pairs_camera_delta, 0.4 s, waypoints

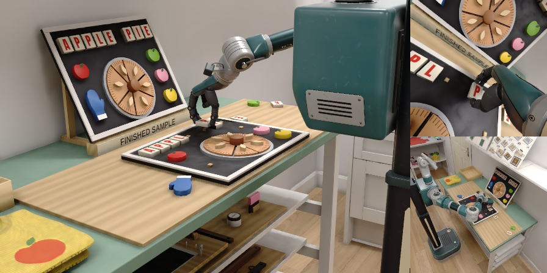R -2 -47 1551, 1 95 32, -78 -19 59, 37, tips 15 19 124, 24 70 125, 7 71 125, -11 43 55, -22 42 50. Base. Camera 480, -2 -95 -30

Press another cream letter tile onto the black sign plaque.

position x=+1 y=+6 z=+2 rotation rx=-1.3 ry=+0.2 rz=-0.4 grip=-14 thumb thumb_x=+2 thumb_y=+21 thumb_z=-5 index index_x=-1 index_y=-11 index_z=-3 middle middle_x=+0 middle_y=-9 middle_z=-3 ring ring_x=+0 ring_y=+0 ring_z=+0 little little_x=+0 little_y=+0 little_z=+0 | base forward=+0 left=+0 turn_left=+0.0
